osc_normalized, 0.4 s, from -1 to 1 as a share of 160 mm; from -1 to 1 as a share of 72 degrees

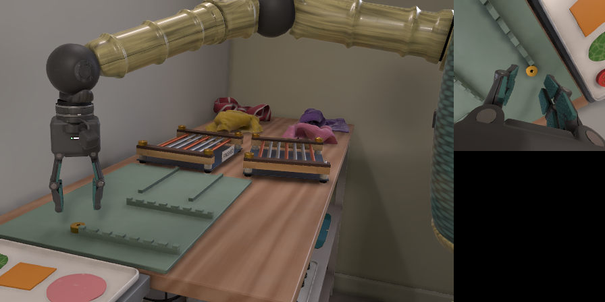R 751 296 68, 0 0 -100, 69 73 0, 52. Base. Camera 147 862 366, 46 -86 -24, -88 -48 5

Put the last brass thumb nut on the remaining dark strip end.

[0.021, 0.000, -0.178, -0.005, -0.004, 0.040, 0.08, 0.000, 0.000, 0.000]
